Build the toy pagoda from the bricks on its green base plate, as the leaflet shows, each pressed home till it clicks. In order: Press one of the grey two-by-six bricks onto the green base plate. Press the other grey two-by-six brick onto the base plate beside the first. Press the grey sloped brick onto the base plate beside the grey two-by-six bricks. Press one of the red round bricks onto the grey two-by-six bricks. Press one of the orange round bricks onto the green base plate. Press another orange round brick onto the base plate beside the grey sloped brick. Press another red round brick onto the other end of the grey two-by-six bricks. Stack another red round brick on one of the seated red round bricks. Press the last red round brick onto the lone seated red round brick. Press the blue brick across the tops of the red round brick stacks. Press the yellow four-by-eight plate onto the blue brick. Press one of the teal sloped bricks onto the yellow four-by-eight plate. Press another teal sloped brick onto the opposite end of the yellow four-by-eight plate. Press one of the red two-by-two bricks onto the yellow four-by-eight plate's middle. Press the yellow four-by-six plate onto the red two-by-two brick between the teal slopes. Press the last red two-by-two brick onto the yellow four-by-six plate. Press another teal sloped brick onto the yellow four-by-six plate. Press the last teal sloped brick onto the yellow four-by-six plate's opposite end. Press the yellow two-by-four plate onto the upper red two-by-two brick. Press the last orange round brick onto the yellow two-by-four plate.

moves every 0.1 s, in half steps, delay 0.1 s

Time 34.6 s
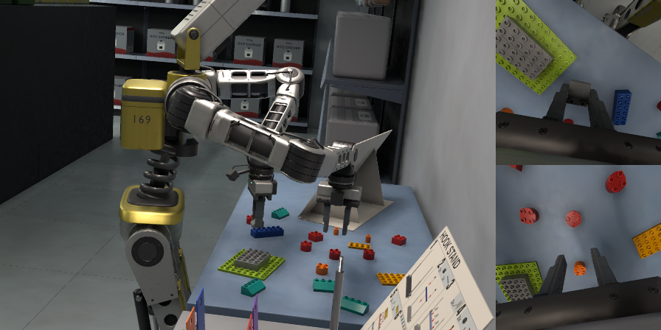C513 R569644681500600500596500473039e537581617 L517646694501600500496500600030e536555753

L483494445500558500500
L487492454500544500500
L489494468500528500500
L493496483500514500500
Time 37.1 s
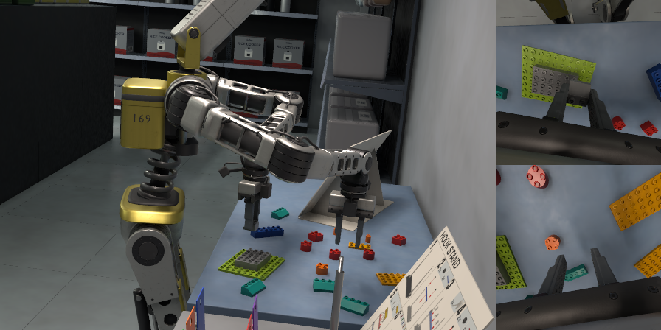C513 R575644655500600500596500473039e528579601 L513645682500600500538500593030e535573749

hold
hold
hold
B500500496
B500500484
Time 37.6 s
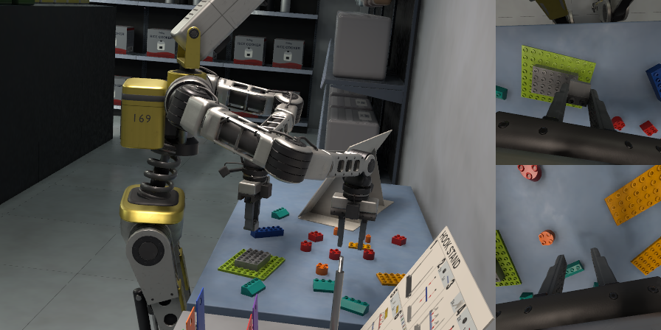C513 R575645654500600500596500473039e527579601 L513645682500600500538500592030e535573749

B500500468
R499500496 L499500498 B500500453
B500500442
B500500435
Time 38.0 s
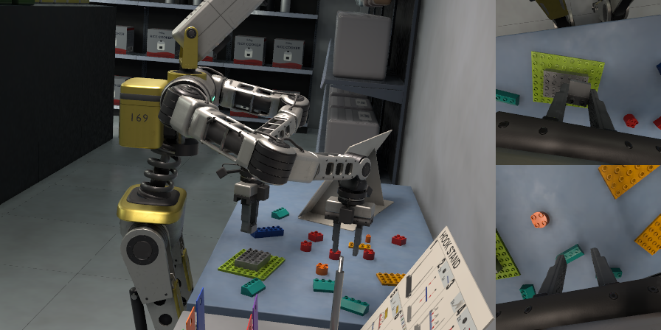C513 R568644638500600500592500460039e513578592 L510645674500600500550500587030e541573738

L499500498500502500500 B500500433
B500500435
L500500500 B500500442
B500500453
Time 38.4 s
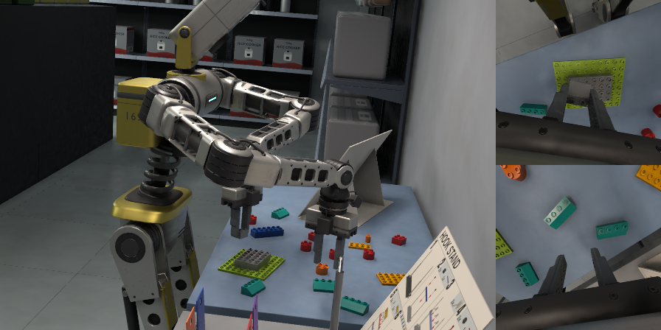C513 R553645617500600500582500443039e491578582 L504645664500600500567500575030e546573720

L501500502 B500500468
R501500502 B500500485
R501500504 L502500501500498500500
hold
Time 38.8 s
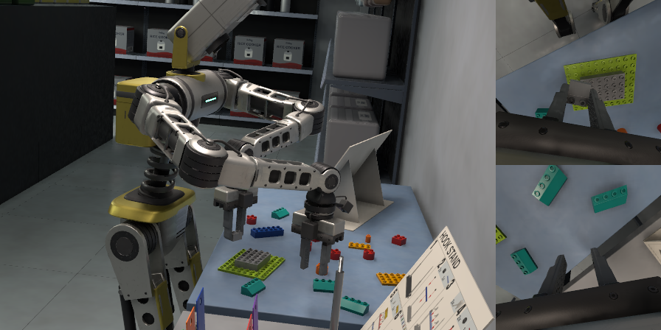C513 R548645611500600500579500438039e484579580 L501645661500600500571500571030e547573714

hold
hold
L503512520500486500500
L507524540500472500500
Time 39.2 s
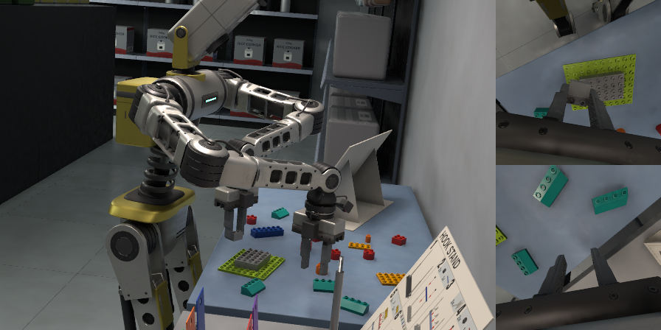C513 R548645611500600500579500438039e484579580 L502645661500600500569500572030e547573714

L507534548500460500500
L506542546500454500500
L506550536500462500500
L504552524500476500500
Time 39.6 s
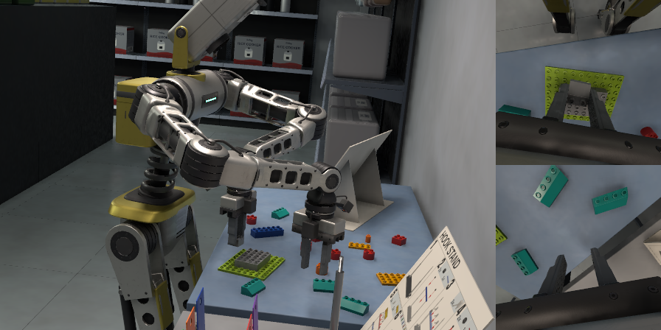C513 R548644612500600500579500438039e484579580 L503655672500600500542500591030e550580723

L503544510
L501530502500498500500
L500516500
hold
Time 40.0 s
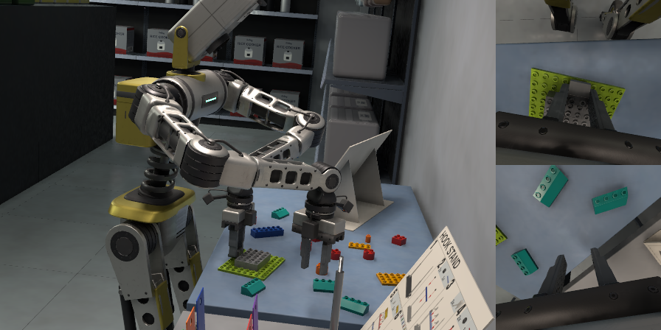C513 R548645611500600500579500438039e484579580 L504662673500600500538500593030e549584724

L500500500
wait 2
L502500499
L504502499
L504506499
L500510500
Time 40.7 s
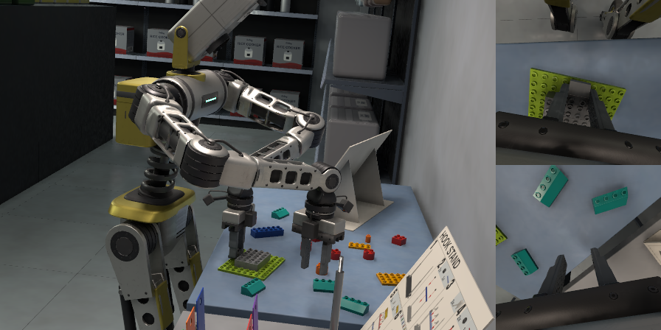C513 R548645611500600500579500438039e484579580 L504662673500600500538500592030e549584724

L500512500
L500516500
L501520502
L501518502
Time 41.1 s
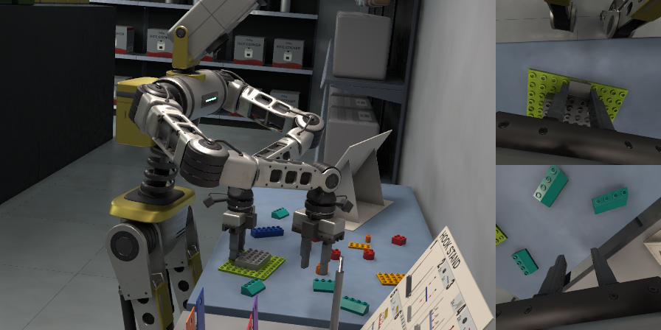C513 R548644612500600500579500438039e484578580 L504664673501600500538500592030e549585724

L501520502
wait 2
L500510500
L501502498500500500512
L501500498
